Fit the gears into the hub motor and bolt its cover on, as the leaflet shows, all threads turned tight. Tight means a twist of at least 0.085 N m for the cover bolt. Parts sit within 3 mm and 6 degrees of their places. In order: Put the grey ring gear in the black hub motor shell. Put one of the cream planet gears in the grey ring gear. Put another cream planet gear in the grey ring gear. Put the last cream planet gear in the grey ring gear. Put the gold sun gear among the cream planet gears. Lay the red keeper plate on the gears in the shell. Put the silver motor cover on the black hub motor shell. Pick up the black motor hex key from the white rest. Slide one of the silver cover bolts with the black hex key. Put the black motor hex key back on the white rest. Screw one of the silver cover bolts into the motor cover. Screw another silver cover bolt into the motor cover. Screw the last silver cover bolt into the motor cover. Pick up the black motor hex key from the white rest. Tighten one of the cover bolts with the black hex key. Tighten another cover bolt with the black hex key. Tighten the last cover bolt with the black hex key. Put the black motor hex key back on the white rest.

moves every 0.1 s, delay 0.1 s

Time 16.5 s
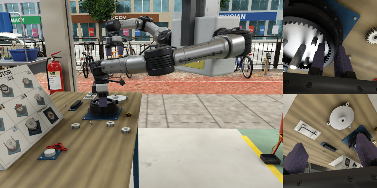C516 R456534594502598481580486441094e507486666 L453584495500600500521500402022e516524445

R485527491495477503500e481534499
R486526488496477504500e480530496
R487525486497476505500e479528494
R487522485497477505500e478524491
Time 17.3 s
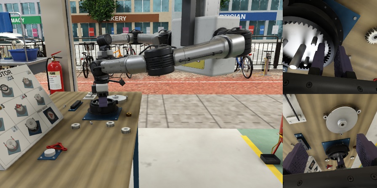C516 R444555583508596473600494507094e490508661 L453584495500600500521500402022e516524445

R493509490501486504500e487505491
R495507492501489503500
R496504494501493502500
R497502497500496501500
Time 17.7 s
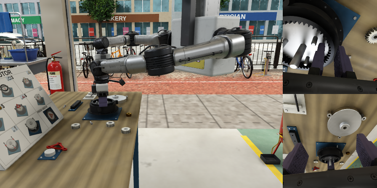C516 R441559578508597476596499529094e484511657 L453584495500600500521500402022e516524445

hold
hold
hold
R502501495501502500460 L500487499
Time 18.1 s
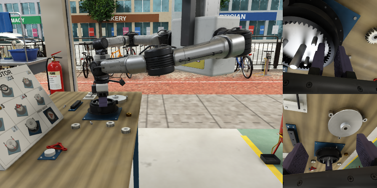C516 R440560578508597476595500532094e483511656 L453584495500600500521500402022e516524445

R504501488501504501500 L503474497500502501538
R506502474502508501500 L518473486500512503500
R509504462503512501500 L535480474500523505500
R513506450503515500500 L545484465500529506500e534485443
